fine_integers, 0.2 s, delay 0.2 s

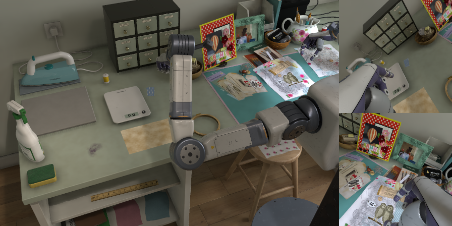R 500 -211 471, -7 35 -93, 98 18 0, 26, tips 15 18 124, 15 75 125, 6 44 74, -10 40 66, -22 39 60. L 392 489 600, 0 0 -100, -100 0 0, 72, tips 15 12 123, 16 -105 124, 6 -44 74, -10 -40 66, -22 -39 60. Base. Camera -548 853 1344, 69 -26 -67, -35 -94 -1
49950,-21061,47070,-18181,-21832,-3359,2624,1532,1798,12445,1508,7486,12533,618,4358,7398,-1008,4014,6617,-2165,3894,5955,39246,48892,59973,22198,-22219,37,7185,1511,1230,12299,1559,-10547,12382,592,-4362,7424,-996,-3987,6595,-2165,-3907,5988,0,0,0

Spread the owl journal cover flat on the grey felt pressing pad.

47643,-27809,43101,-17173,-21609,-4020,2655,1532,1785,12455,1499,7502,12535,690,4366,7422,-1017,4026,6547,-2141,3901,5954,39242,48885,59973,22203,-22218,3,7169,1501,1197,12309,1574,-10565,12422,583,-4330,7491,-1000,-3995,6581,-2096,-3907,6068,0,0,0
